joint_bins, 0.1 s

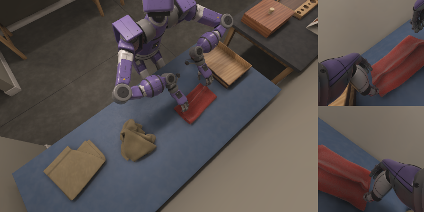R joints 104 50 -106 131 20 -77 96, 462 -122 87, 15 0 -99, 99 0 15, 53, tips 14 13 125, 21 81 125, 4 81 125, -13 82 122. L joints 87 50 -91 137 15 -87 90, 428 114 87, 15 0 -99, -99 0 -15, 54, tips 15 -12 125, 21 -81 126, 4 -81 126, -12 -82 122. Torso joints 432. Base. Camera 698 -482 1059, -31 22 -92, 64 77 -3

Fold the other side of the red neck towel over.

128 128 128 128 128 128 128 147 128 128 128 128 128 128 128 128 128 128 128 128 128 128 128 128 128 128 128 150 128 128 128 128 128 128 128 128 128 128 128 128 128 128 128 128
